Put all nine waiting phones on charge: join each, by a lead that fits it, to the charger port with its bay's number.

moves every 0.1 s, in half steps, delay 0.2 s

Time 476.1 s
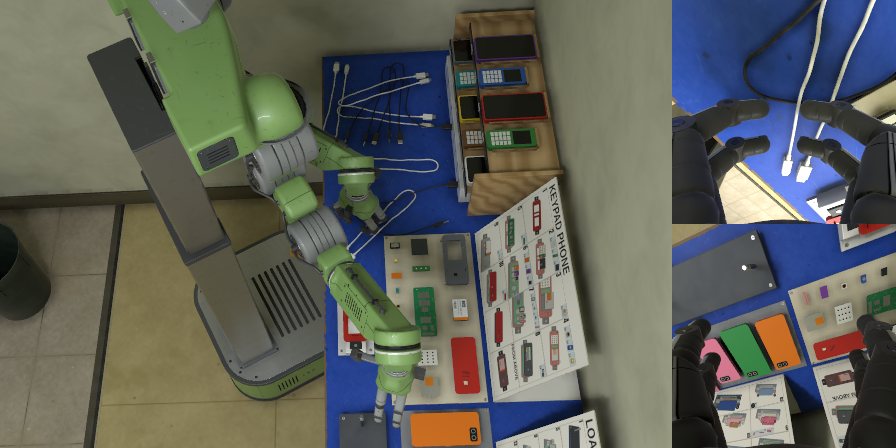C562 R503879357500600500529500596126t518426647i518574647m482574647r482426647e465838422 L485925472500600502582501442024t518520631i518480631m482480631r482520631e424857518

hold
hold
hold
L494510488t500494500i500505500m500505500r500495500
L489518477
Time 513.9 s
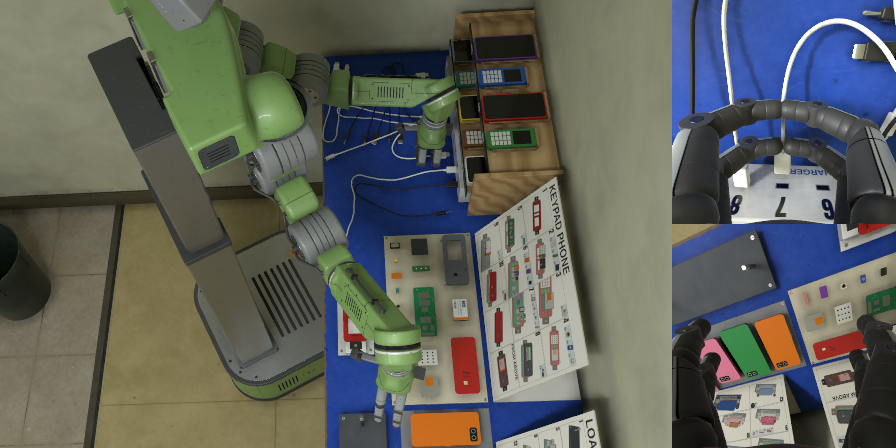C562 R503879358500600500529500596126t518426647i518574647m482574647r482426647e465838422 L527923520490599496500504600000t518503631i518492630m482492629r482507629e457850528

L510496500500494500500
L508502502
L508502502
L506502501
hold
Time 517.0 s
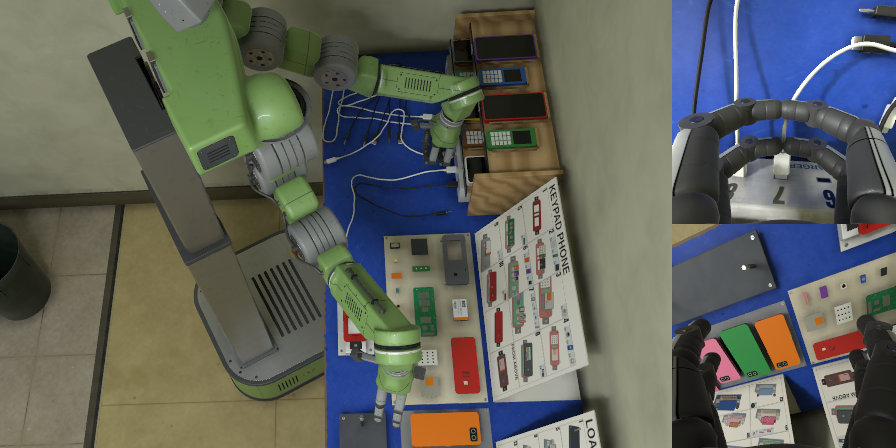C562 R503879358500600500529500596126t518426647i518574647m482574647r482426647e465838422 L532922519474596495496503600000t518503631i518492630m482492629r482507629e477832527

Lm500514491
Le506484499
Lr500486491
hold
hold
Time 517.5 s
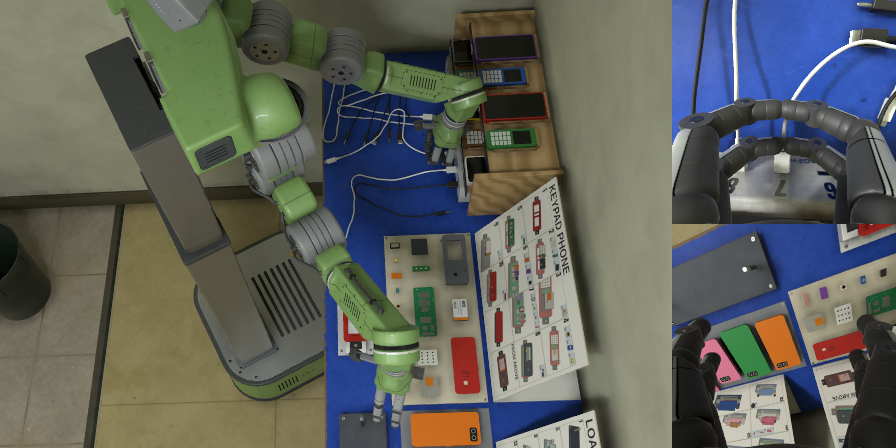C562 R503879358500600500529500596126t518426647i518574647m482574647r482426647e465838422 L533921519474597497496502600000t518503631i518492630m482492629r482507629e480828527

L502494502
L496496501
L494498501t500492493i500514491m500512492r500489492e484524500
L494498501t500501497i500505496m500504497r500497497e492514500
Lt500510500i500495500m500495500r500505500e498504500
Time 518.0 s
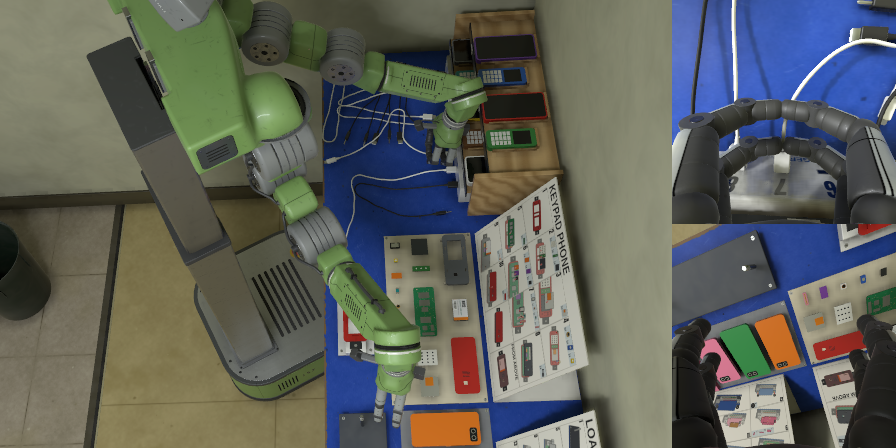C562 R503879358500600500529500596126t518426647i518574647m482574647r482426647e465838422 L533921519475597497497502600000t518503631i518492630m482492629r482507630e477831527

Lt500512500i500492501m500493501r500508501
Lt500509501m500492502r500509502
Li500495501m500495501r500505501
Lt500501500m500498500
hold
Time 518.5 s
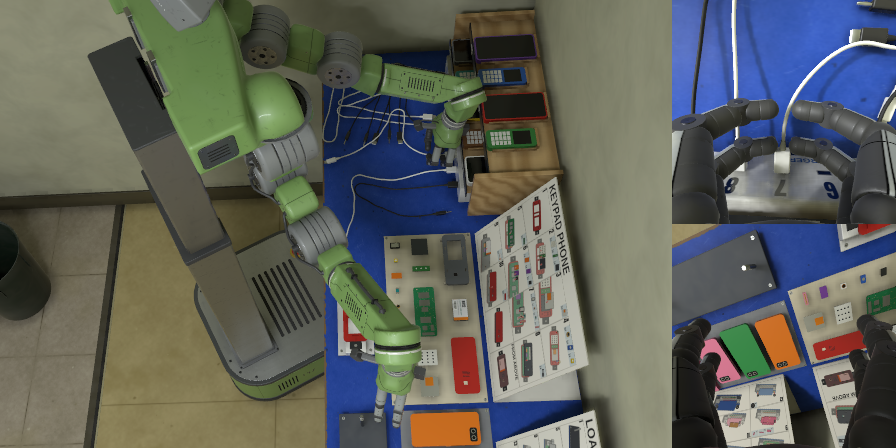C562 R503879358500600500529500596126t518426647i518574647m482574647r482426647e465838422 L533921519475597497497502600013t518515631i518486630m482485630r482515630e477832527

L492490500
L488476499
L477478503500512500500t500504500i500495500m500496500r500504500
L470490507500530498500
L460500514501548496500
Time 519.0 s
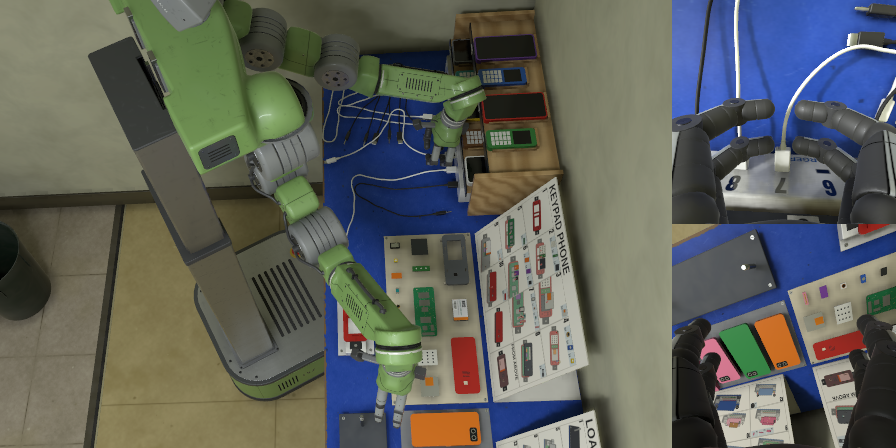C562 R503879358500600500529500596126t518426647i518574647m482574647r482426647e465838422 L532918519475597497498502600016t518516630i518484631m482484630r482516631e472836527

L453502518499564496500i500499500
L451504518499572496500
L451504518499574496500
L451504518497576495500
L451504518497576495500
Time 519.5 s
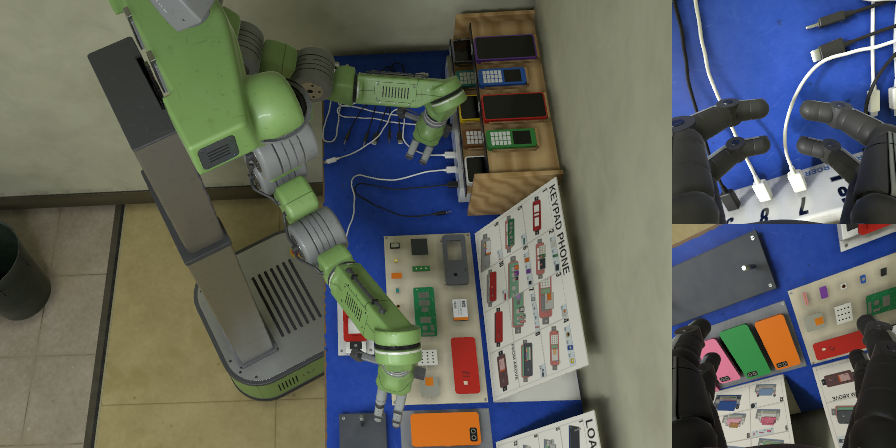C562 R503879358500600500529500596126t518426647i518574647m482574647r482426647e465838422 L521918523482598508549502587024t518520630i518480631m482480630r482520631e455846527

L453504516497574495500
L456502515495574497500
L456504513494574499500
L457504511494574499500
L459504511494574499500
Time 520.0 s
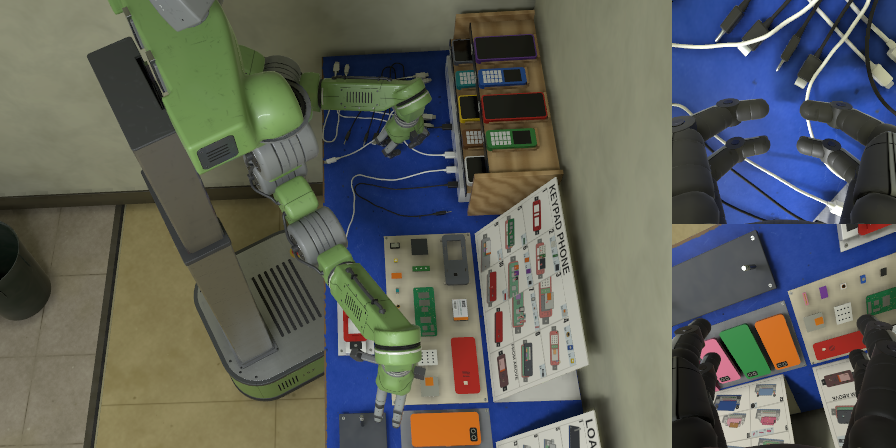C562 R503879358500600500529500596126t518426647i518574647m482574647r482426647e465838422 L509919528494599513594501534024t518520630i518480631m482480630r482520631e435852529

L459504509494574501500
L457504507494574501500
L458502505494574501500
L456502502493574503500
L456504502495574505500
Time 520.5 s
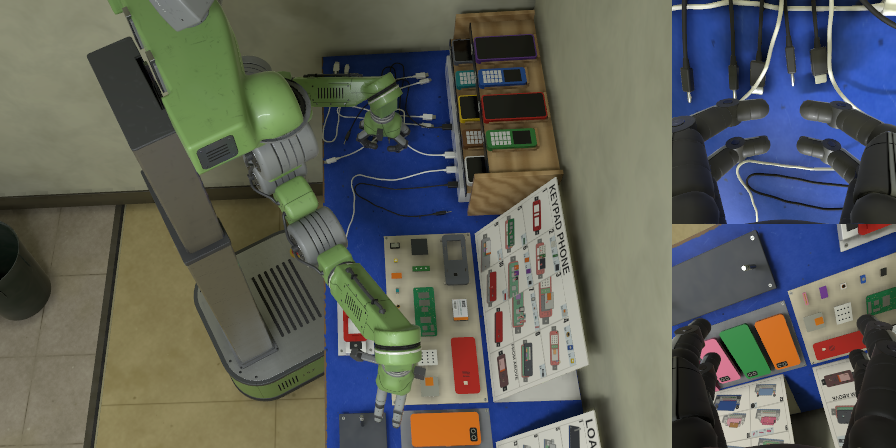C562 R503879358500600500529500596126t518426647i518574647m482574647r482426647e465838422 L499921530503600508594500465024t518520630i518480631m482480630r482520631e419854531

L454504502495574505500
L455504500495572505500
L461510499497564505500
L467522499497550503500
L478520499498532502500
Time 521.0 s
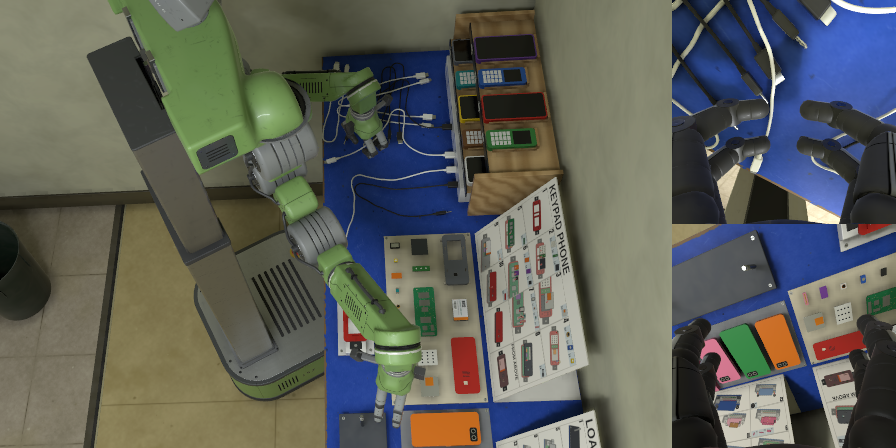C562 R503879358500600500529500596126t518426647i518574647m482574647r482426647e465838421 L487922529502600501551500414024t518520630i518480631m482480630r482520631e409852532

L490510500500514502500
hold
hold
L496500501t500499500r500499500
L482504498t500498500i500502500m500501500
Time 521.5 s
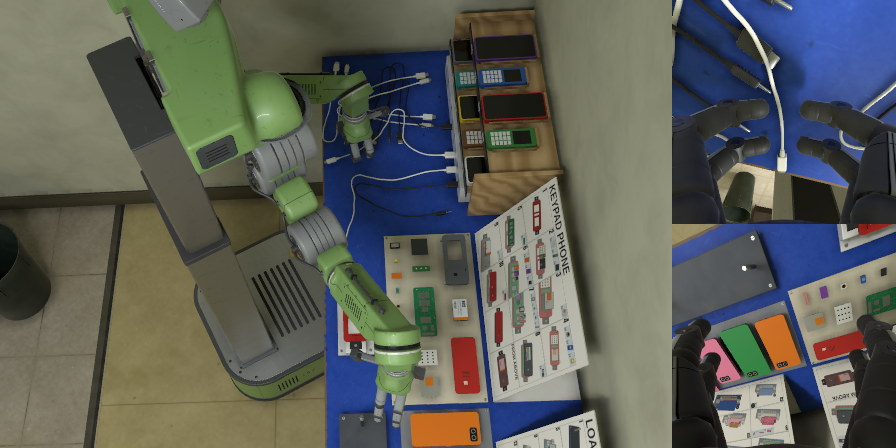C562 R503879358500600500529500596126t518426647i518574647m482574647r482426647e465838421 L484925529500600500532500405024t518520630i518480631m482480630r482520631e407852532

L465508492t500496499i500505498m500505498r500495498
L456510488t500499500i500501500m500501500r500499500
L456512486t500498499i500504498m500504498r500495498
L464516488t500501501i500500501m500500501r500500501
L471520491t500499499i500503499m500503499r500497499
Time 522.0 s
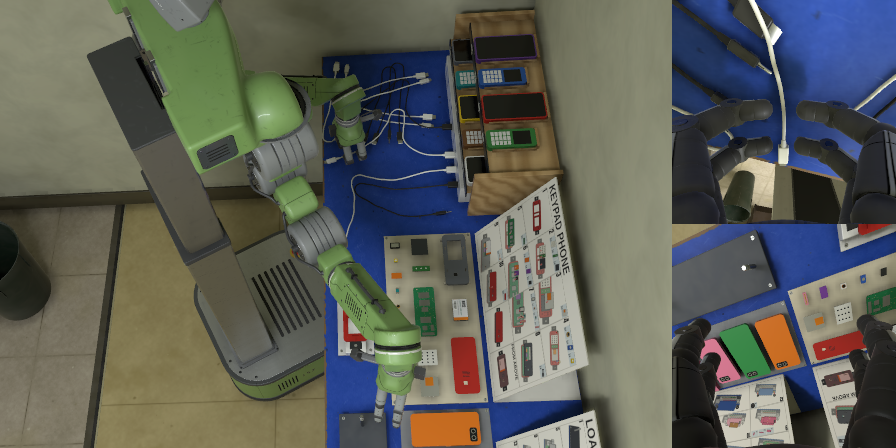C562 R503879358500600500529500596126t518426647i518574647m482574647r482426647e465838422 L476927527500600500532500405018t518517630i518483630m482483630r482517630e399852533

L482520496t500501500i500499501m500499501r500502501
L492518500t500501501m500499501
L498512502t500501501i500498501
hold
Lr500501501
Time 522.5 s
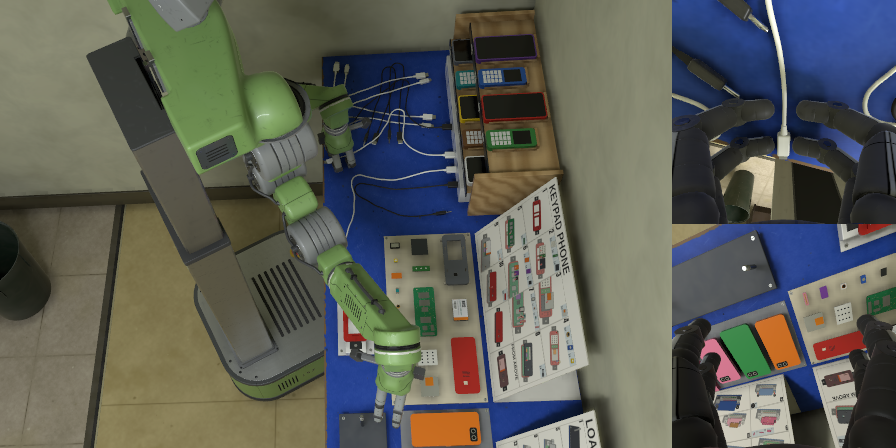C562 R503879358500600500529500596126t518426647i518574647m482574647r482426647e465838421 L471931525500600500532500405018t518517630i518484630m482483630r482517630e396853533

Lt500497501i500502501m500502501r500498501
Lt500495501i500504501m500504501r500496501
hold
Lt500496500i500505500m500505500r500495500
Lt500497500i500505500m500505500r500495500
Lt500497500i500505500m500500499r500501500
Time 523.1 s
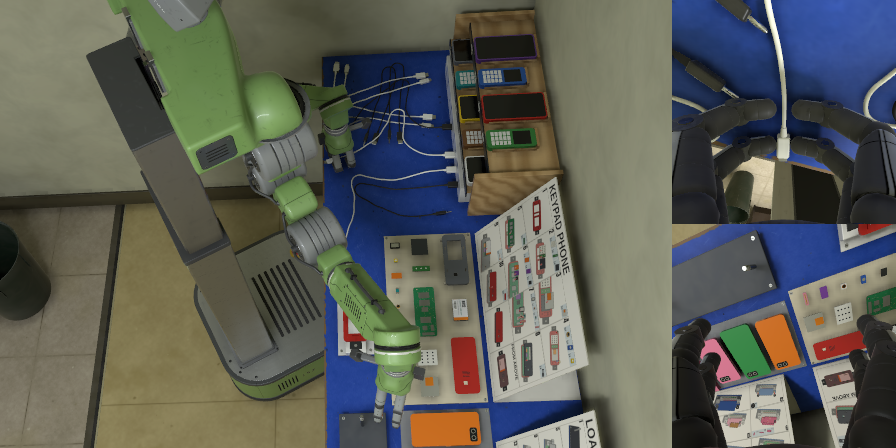C562 R503879358500600500529500596126t518426647i518574647m482574647r482426647e465838421 L472931525500600500532500405010t518512631i518487631m482487631r482513631e396853533

Lt500497500i500505500m500499500r500501500
Lt500496500i500505500
Li500505500
Lt500496500i500505500
Lt500496500i500506500
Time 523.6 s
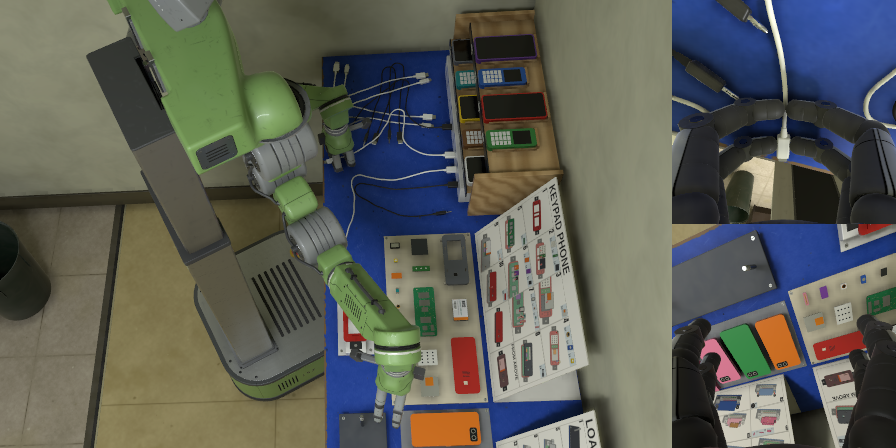C562 R503879358500600500529500596126t518426647i518574647m482574647r482426647e465838421 L472931525500600500532500405000t518508631i518493631m482487631r482513631e396853533

Lt500499499i500503498m500503499r500497499
Lt500496496i500508495m500508496r500493496
Lt500493494i500511492m500511494r500489494
L498502502i500512493
L498490502t500493496i500511494m500510495r500490495
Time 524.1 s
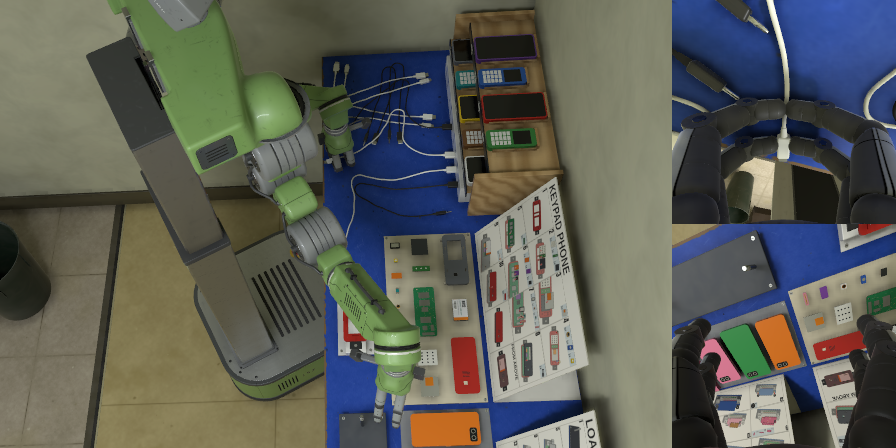C562 R503879358500600500529500596126t518426647i518574647m482574647r482426647e465838421 L472931525500600500532500405000t518507630i518494630m482488630r482512630e396853533

L498474502
L498458500
L498454500
L498470502
hold
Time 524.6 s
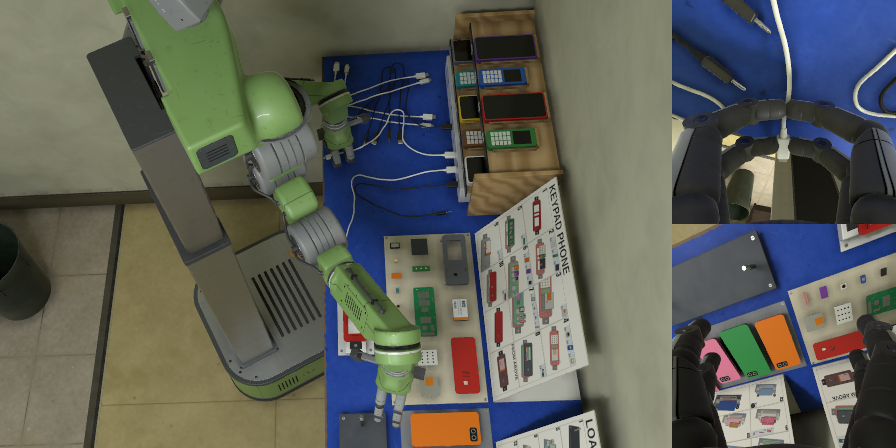C562 R503879358500600500529500596126t518426647i518574647m482574647r482426647e465838421 L471924525500600500532500405000t518507631i518495631m482488630r482512630e395851533

hold
hold
hold
L503486497500482500500t500492495i500513492m500512494r500488494
L504472491500462500500t500490493i500516489m500515491r500485491
